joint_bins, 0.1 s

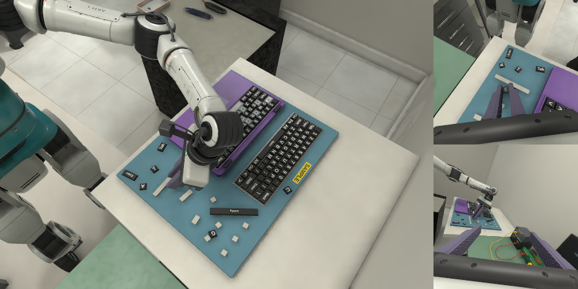R joints 6 29 28 129 -85 80 -49, 432 -206 1117, 54 82 -19, 83 -48 29, 128. L joints 69 38 -67 67 -84 106 -114, 473 233 902, -38 -27 -88, -58 81 0, 16. Torso joints 380. Base. Camera 747 79 1559, -33 39 -86, 79 62 -2

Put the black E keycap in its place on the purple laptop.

128 128 128 128 128 128 128 255 133 135 124 133 135 125 138 26 128 128 128 128
